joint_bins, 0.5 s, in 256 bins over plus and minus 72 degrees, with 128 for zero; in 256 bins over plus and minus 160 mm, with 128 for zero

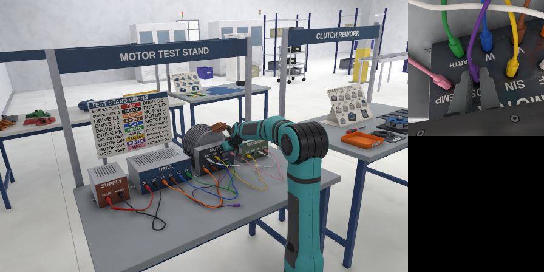R joints 16 0 108 19 35 -29, 761 -164 106, 63 1 -78, -1 100 1, 12. Base. Camera -437 643 735, 82 -46 -33, -51 -86 -5

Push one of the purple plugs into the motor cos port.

128 128 128 126 130 129 0 128 128 128
